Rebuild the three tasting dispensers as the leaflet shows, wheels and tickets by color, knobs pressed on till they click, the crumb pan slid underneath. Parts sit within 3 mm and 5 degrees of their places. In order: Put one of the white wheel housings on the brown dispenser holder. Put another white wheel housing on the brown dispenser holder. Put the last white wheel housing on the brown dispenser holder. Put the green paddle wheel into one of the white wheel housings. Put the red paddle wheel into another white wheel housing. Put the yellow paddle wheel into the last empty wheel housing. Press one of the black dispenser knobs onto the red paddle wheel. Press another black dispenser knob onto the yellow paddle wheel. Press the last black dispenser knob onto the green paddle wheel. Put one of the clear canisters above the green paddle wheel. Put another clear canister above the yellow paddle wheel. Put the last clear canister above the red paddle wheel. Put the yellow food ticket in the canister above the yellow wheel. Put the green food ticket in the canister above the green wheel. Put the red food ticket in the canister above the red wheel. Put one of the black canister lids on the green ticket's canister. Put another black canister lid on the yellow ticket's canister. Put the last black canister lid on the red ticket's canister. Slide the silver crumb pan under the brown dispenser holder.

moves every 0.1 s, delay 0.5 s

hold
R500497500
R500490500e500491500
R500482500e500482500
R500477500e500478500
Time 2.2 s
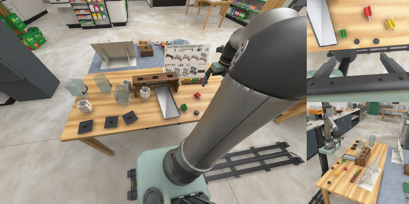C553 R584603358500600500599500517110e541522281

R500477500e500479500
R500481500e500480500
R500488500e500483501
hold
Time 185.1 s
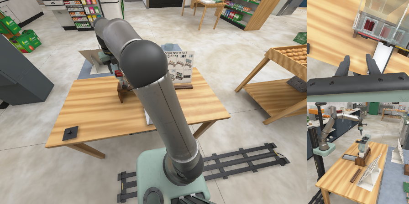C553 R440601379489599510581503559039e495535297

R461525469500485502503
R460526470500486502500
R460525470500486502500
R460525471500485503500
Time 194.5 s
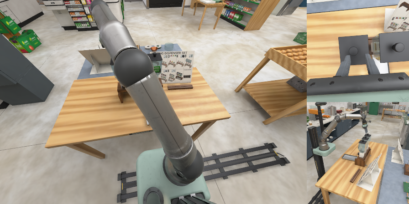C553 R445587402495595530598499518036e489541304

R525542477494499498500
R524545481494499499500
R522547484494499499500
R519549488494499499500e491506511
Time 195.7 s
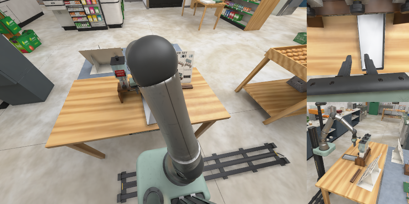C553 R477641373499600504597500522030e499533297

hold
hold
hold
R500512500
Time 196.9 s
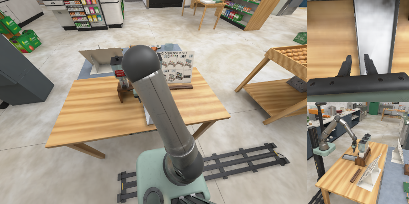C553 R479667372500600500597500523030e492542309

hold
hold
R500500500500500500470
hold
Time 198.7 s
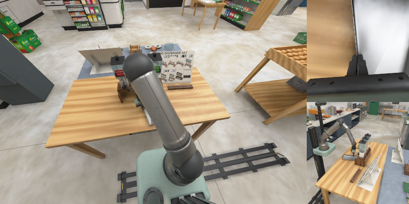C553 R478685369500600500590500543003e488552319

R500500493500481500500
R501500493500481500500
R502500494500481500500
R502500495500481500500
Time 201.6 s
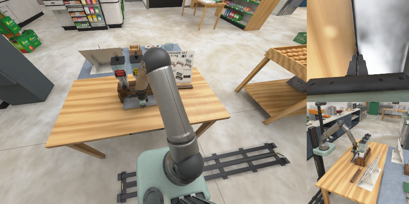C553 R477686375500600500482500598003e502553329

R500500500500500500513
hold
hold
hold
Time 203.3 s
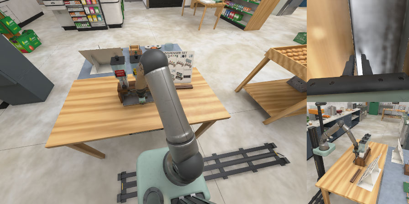C553 R476685385498599514483486597016e500554328

R500499506506500501500
R499499506506500501500
R499499506507500501500
R499499505507500501500
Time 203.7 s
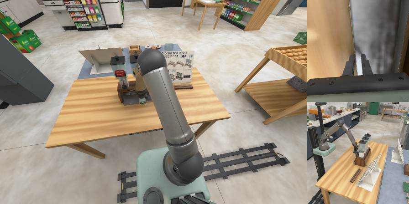C553 R475685388496597524483475595016e498553327

R499500505507500501500
R499500506507500501500
R499500506506500501500
R499500505506500501500
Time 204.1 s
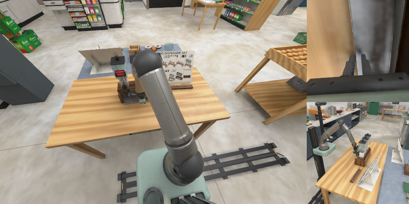C553 R475684390494594534483466592016e494553324

R499499505507500501500
R499499506507500501500
R499500507507500501500
R499500505506500501500
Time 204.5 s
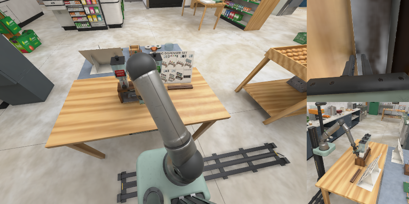C553 R474684393492590544484456588016e490554322

R499499504505500501500
R500499504505501501500
R500500504504500501500
R499500502502500500500
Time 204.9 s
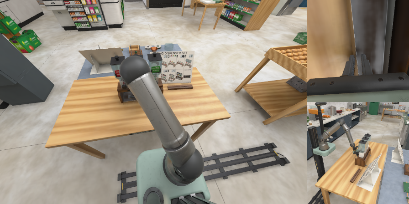C553 R474684395491585552485447583016e485555320

hold
hold
hold
R502491493
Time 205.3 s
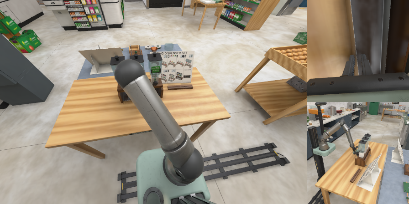C553 R474683397489580559486440579016e480557318

R503480485500500500536
R504468478
R504460475500500500540
R504457473500500500540
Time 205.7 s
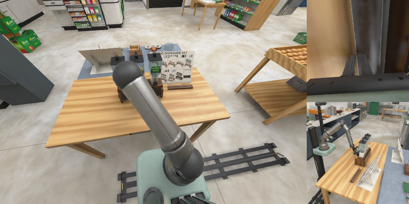C553 R473683397489579560486439578016e479558318

R504459475500500500540
R504468481500500500526
R503478486
R501489493
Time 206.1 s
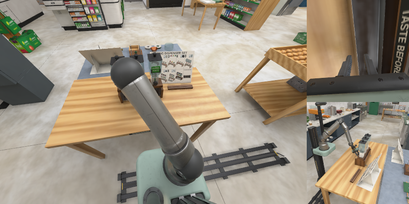C553 R475675391489579561486439578045e482550311

hold
hold
hold
hold
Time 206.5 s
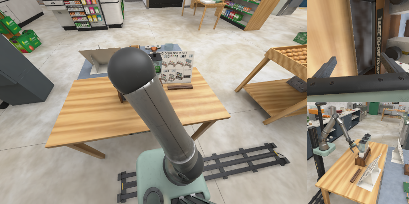C553 R476658381489579561486438577110e489537295

hold
hold
hold
hold
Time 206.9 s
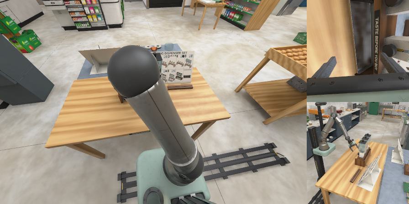C553 R477655379489579561486438578110e491535292

hold
hold
hold
hold
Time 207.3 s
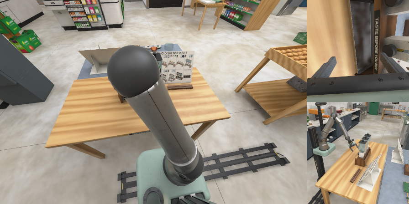C553 R477655379489579561486438577110e491535292

hold
hold
hold
hold
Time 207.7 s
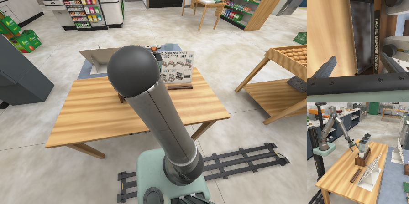C553 R477655379489579561486438577110e491535292

done
